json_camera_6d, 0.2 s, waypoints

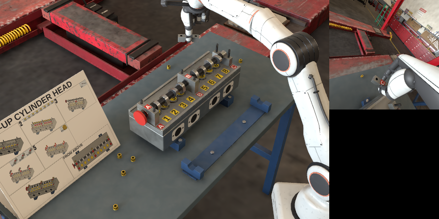R 92 -287 1701, -1 73 69, 3 -69 73, 5, tips 21 48 176, 22 86 178, 10 64 89, -14 61 80, -31 59 72. Base. Camera 1178, 0 -73 -68
{"arm": {"position": [0.092, -0.287, 1.701], "rotation": [-1.000, -0.026, 0.017, 0.030, -0.687, 0.726], "gripper": 0.005, "thumb": [0.021, 0.048, 0.176], "index": [0.022, 0.086, 0.178], "middle": [0.010, 0.064, 0.089], "ring": [-0.014, 0.061, 0.080], "little": [-0.031, 0.059, 0.072]}, "base": [0.000, 0.000, 0.000]}

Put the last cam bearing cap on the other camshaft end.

{"arm": {"position": [0.120, -0.290, 1.690], "rotation": [-0.982, -0.124, 0.142, 0.188, -0.672, 0.716], "gripper": 0.000, "thumb": [0.023, 0.068, 0.170], "index": [0.025, 0.066, 0.171], "middle": [0.009, 0.063, 0.089], "ring": [-0.014, 0.061, 0.079], "little": [-0.031, 0.059, 0.073]}, "base": [0.000, 0.000, 0.000]}
